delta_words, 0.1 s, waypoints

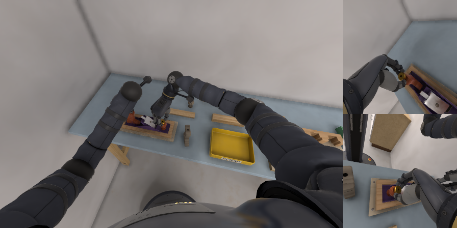R -43 590 374, 0 100 0, -69 0 -72, 20, tips 15 29 125, 24 64 126, 6 64 126, -10 40 66, -21 39 60. L -214 538 412, 0 100 0, 81 0 -58, 21, tips 15 -27 125, 24 -62 126, 6 -63 126, -10 -40 66, -22 -39 59. Base. Head -9 55. Camera 677, 0 82 58, 100 0 0

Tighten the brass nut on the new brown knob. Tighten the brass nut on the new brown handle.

R right 0 tipaway 0 close 15t500504498i500498500m500498499r500500500l500500499 L right 1 near 1 tipaway 0 close 3t500499499i500503500m500504500r500500500l500500500 B500500500
